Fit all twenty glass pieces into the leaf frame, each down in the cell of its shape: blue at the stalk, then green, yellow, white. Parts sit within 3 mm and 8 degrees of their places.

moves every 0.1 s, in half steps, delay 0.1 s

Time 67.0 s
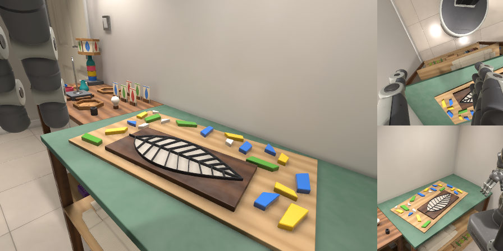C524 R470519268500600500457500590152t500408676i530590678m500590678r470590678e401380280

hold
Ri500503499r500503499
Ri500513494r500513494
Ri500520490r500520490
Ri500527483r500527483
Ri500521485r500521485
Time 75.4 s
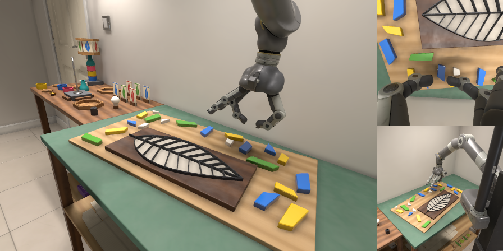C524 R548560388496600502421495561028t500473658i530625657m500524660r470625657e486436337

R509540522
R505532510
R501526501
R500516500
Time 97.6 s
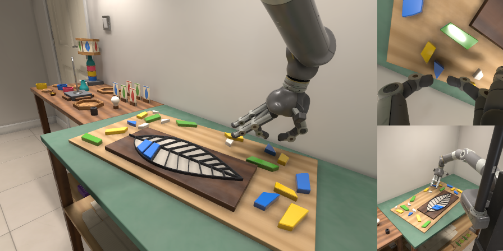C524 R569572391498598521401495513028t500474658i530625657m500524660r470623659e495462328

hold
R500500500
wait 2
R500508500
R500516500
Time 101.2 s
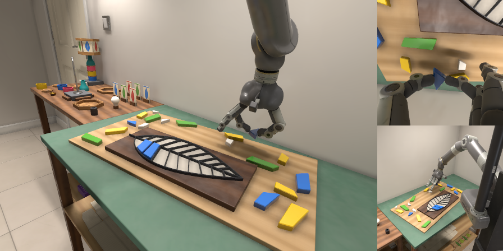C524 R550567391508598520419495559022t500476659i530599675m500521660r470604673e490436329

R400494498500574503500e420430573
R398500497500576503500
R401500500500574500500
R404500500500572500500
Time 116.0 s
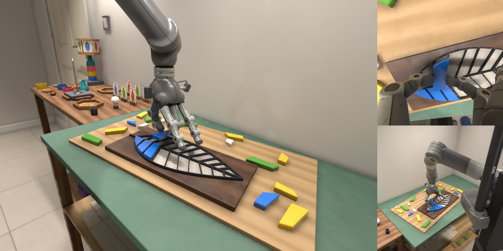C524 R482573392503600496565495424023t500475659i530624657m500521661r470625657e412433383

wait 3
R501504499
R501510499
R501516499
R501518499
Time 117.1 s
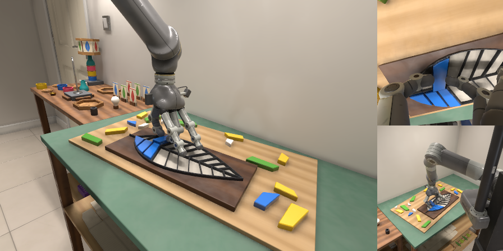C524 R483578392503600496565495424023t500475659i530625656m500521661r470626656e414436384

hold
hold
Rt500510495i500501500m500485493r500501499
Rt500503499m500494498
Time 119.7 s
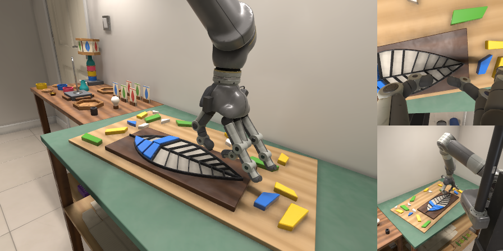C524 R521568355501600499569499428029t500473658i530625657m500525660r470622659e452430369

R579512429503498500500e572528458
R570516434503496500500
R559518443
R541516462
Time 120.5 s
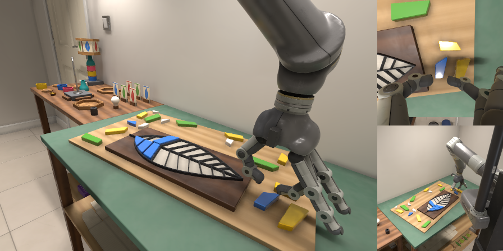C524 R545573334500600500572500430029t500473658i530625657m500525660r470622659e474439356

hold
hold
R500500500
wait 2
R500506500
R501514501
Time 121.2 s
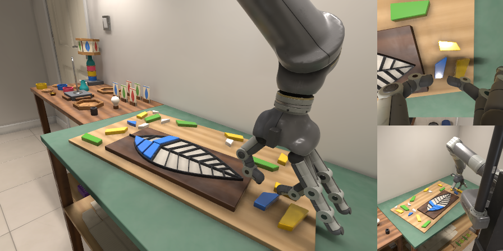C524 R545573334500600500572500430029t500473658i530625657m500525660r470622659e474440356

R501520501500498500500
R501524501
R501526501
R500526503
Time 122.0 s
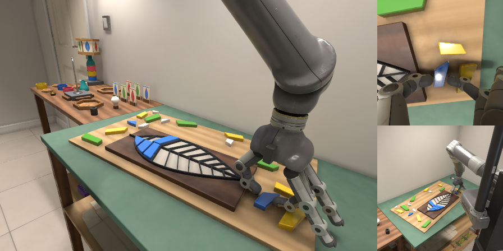C524 R545582334500600500572500431029t500473658i530625657m500525660r470622659e476446355

hold
R500500500t500504500m500496500r500503497
Rt500505500m500495500
Rm500495500
Rt500503500m500495500r500503497
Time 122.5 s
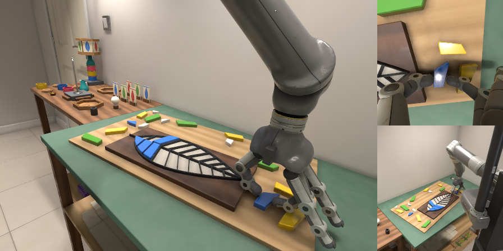C524 R545582334500600500572500431022t500476658i530625657m500521660r470622660e476446355

Rt500498500m500499500
Rt500503498i500498502m500492496r500501499
Rt500507495i500494505m500486492r500498501
Rt500511494i500492506m500482490r500495504
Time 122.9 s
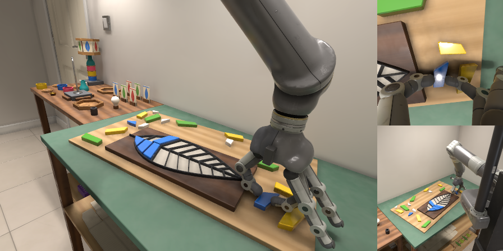C524 R545582334500600500572500431020t500476658i530624658m500520660r470620661e476446355

R500498500i500492506r500493505
R500492500t500512494i500492506m500480490r500495504
R500484500i500492505r500497502
R500472500t500513493i500492505
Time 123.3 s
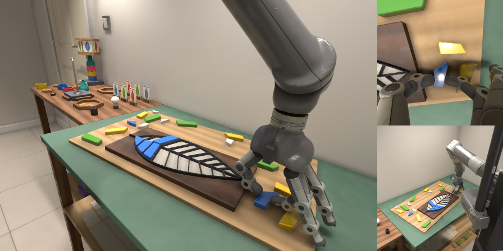C524 R545581334500600500572500431020t500476659i530612667m500519660r470608670e476444355

R499462501i500492505r500500499
R490458507i500492505r500501499
R479460519i500492505e471470519
R457466537i500491504
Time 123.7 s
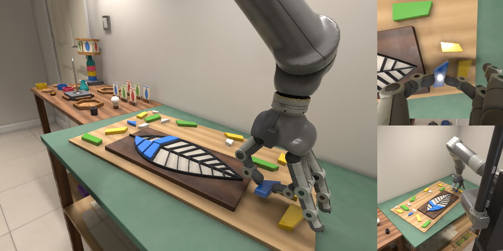C524 R544573335500600500572500431020t500476659i530603672m500519661r470604673e473439356

R438472554
R423474567497500500500i500495502m500480489
R413478574497498500500
R409486579e413474545
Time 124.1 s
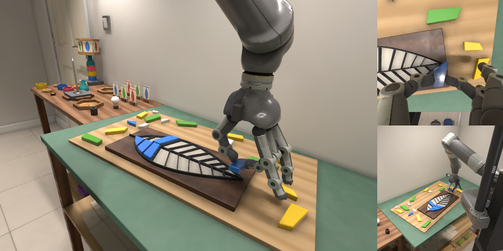C524 R529567348501600500572499431020t500476659i530595676m500519661r470603673e461431364

R407496577
R409500579499500499500
R409500579499498499500
R407502577
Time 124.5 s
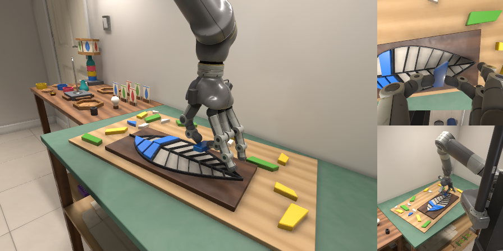C524 R509566366502600499573498432020t500476659i530595676m500519661r470603673e441426373

R409506576
R410510577499498499500e412510526
R411516576e410518525
R418520571
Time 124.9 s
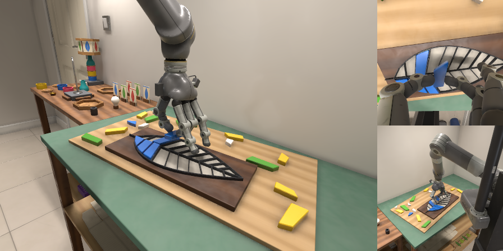C524 R488567383503600498574497433020t500476659i530595676m500519661r470603673e422425378

R431524558
R453520541500500500500
R471514525
R486508512
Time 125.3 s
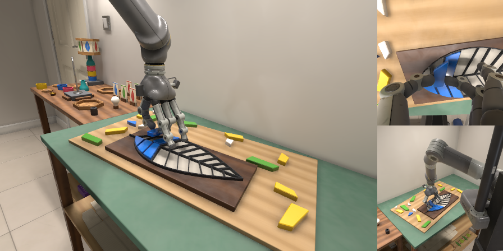C524 R475572394503600497574496433020t500476659i530595676m500519661r470603673e408429382

hold
hold
hold
Ri500507497r500505497
Ri500512494
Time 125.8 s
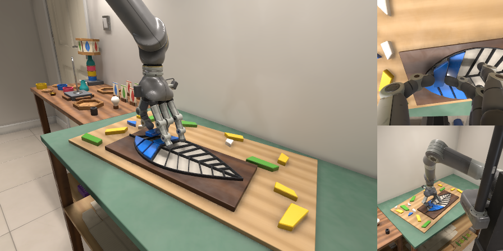C524 R474573395503600497574496433020t500476659i530595676m500519661r470603673e407430382

Ri500511494
Ri500511493r500504497
Ri500511493r500504497
Ri500511493r500504497
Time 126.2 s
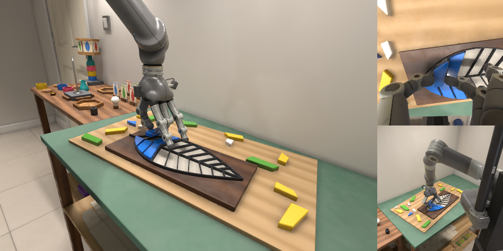C524 R474573395503600497574496433020t500476659i530609668m500519661r470607671e407430382

Ri500511492
Ri500510492
hold
hold
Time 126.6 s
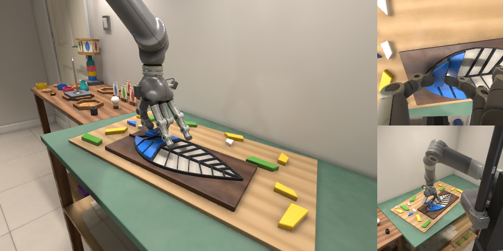C524 R474573395503600497574496433020t500476659i530621660m500519661r470607671e407430382

R500504497
R500508497
R500512497501500501500
R501512499
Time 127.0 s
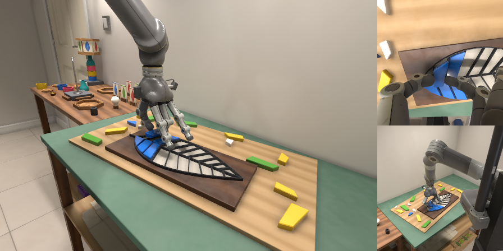C524 R474574395503600497574496433020t500476659i530624657m500519661r470607671e408431382

R503512497
R500510500
R499508501
R500506500
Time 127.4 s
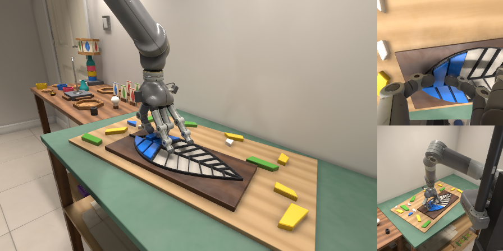C524 R474576395502600498574497433020t500476659i530624657m500519661r470607671e409432383

hold
hold
R499500499
hold
Rt500510495i500501499m500485492r500503498
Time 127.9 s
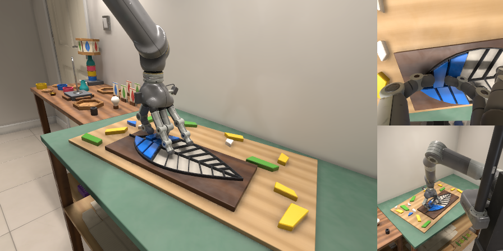C524 R474577395502600498574497433020t500476659i530624657m500519661r470607671e410433383

Rt500503499m500494498r500501499
Rt500499500i500499500m500501500r500501500
Rt500498500i500499501m500502500
Rt500496500m500504500r500501499
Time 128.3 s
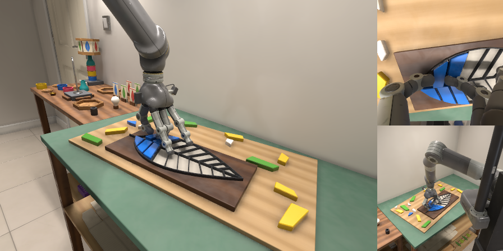C524 R474577395502600498574497433020t500476659i530624657m500519661r470607671e410433383

Rt500497500r500500501
Rt500499500r500509494
Rt500501499m500501499r500510493
Rm500500499r500512491
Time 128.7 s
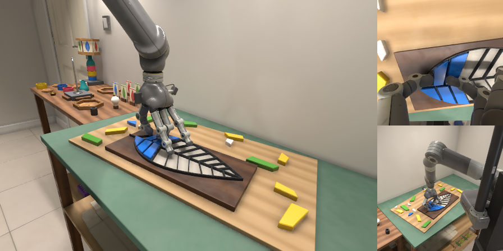C524 R474577395502600498574497433026t500474658i530624657m500523661r470612667e410433383

R500492500i500501499r500506495
R500482500499498501500t500501500r500507494
R496472504499492501500r500507494
R490470513500482500500
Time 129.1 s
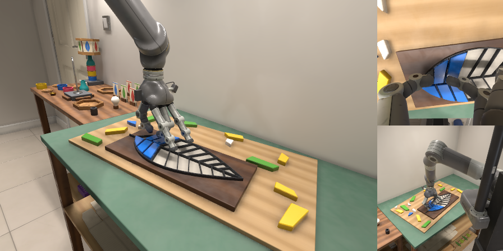C524 R474575395502600498575497434025t500474658i530625657m500523660r470620661e409431382

R482472527500466500500
R473478538500450500500e481480493
R465488549500438500500
R460498556500428500500
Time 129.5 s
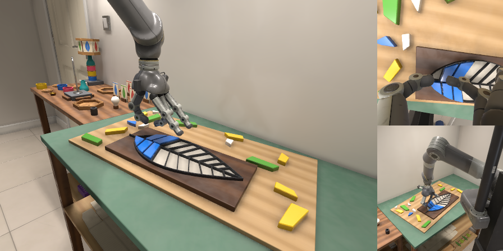C524 R468569403503600499594497466025t500475658i530625656m500523660r470625657e405425380

R460500556500426500500
R460498556500426500500
R460500556500426500500
R460504556501428499500e497502500
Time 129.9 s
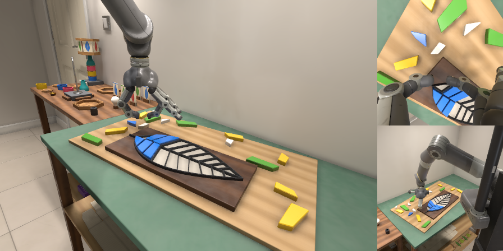C524 R459569416503600500597497524025t500475658i530625656m500523660r470625657e405424379

R460506556503428500500e499506501
R459508555501428501500e506508503
R465510549500434500500e511510505
R470514543500444500500e510514507
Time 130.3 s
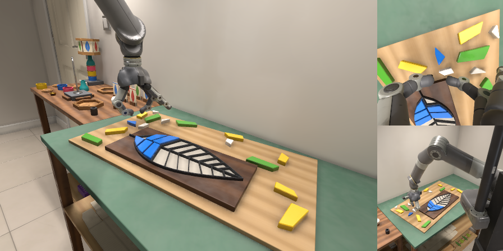C524 R451570427503600502574497567025t500475658i530625656m500523660r470625657e405425380

R480512530501462501500
R488506516501478501500
R494502506
R499502501501498499500
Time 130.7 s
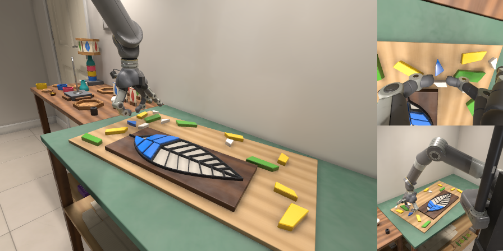C524 R447573433502600503554497584025t500475658i530625656m500523660r470625657e407427381

hold
hold
hold
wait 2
R500506500
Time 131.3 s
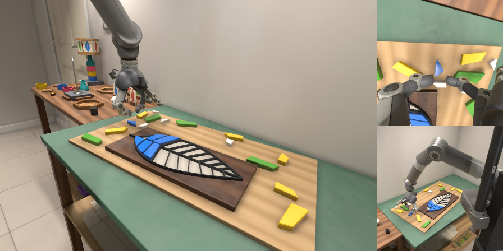C524 R447573433502600503554496584025t500475658i530625656m500523660r470625657e407427381

R500514500
R501520499500502500500
R500524500
R500526500501502501500
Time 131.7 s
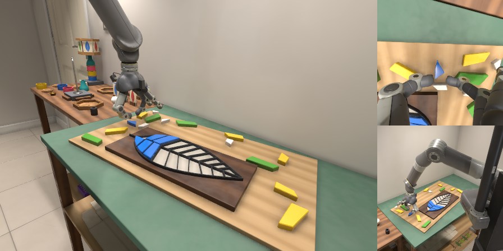C524 R447576433502600503555496584025t500475658i530625656m500523660r470625657e407429382

R500528500
R501522499
R500514500
R500506500
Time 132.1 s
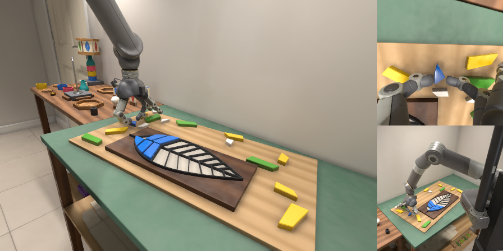C524 R447582433502600504555496583025t500475658i530625656m500523660r470625657e409433383

hold
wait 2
Rt500505500m500495500
hold
Rm500495500
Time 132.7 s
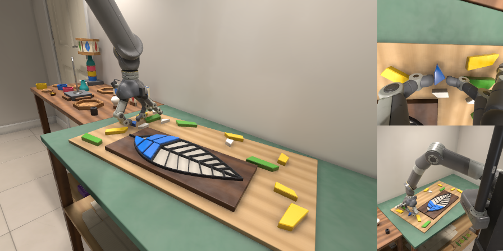C524 R447582433502600504555496583023t500476658i530625656m500522660r470625657e409434383

Rt500503500m500495500
Rt500501499i500499501m500496498
Rt500505496i500493506m500489493r500496503
Rt500509493m500483489r500492506
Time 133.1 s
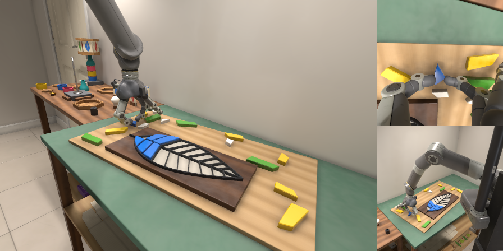C524 R447582433502600504555496583017t500478658i530623658m500518660r470623658e409434383

Rt500511493i500492506m500482489r500493506
R500496500t500513493i500492506m500481490r500492506
R500488500i500492506r500492506
R499478499i500492505r500492506
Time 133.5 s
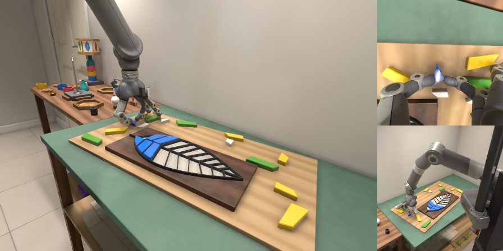C524 R447581433502600504555496583017t500478658i530613666m500518660r470614666e409433383

R500466497i500492505r500492505
R501460496500504500500i500492505r500492505
R504460493500514500500i500492505r500493504
R508462483500528500500i500492505r500493504
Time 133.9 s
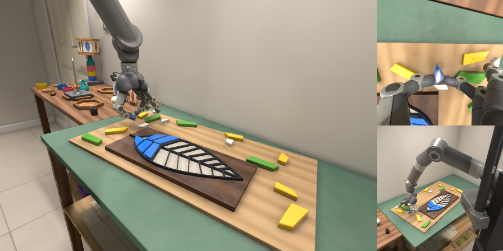C524 R447574432502600504557495582017t500478658i530605671m500518660r470606671e408428381

R513470471500546500500e471482492
R516478463499564501500i500496502r500495502e466490495
R519488457497576500500e472496498
R524494454499580499500i500499500r500497501e474500498
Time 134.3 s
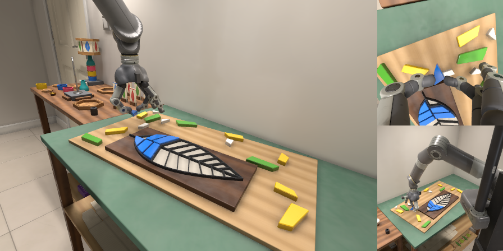C524 R450568426503600503585496552017t500478658i530597676m500518660r470598675e403424379

R524498451500582500500i500499500r500496501e475506501
R521498451500582500500
R523500453499580499500i500498501
R523502453499580499500
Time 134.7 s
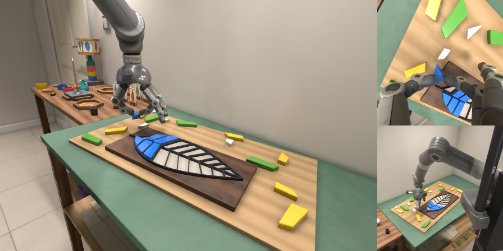C524 R455568415504600500600496491017t500478658i530596676m500518660r470594676e398424379

R523502453500582500500
R524504451500582500500
R524510451500582500500e488528510
R520514456500576500500
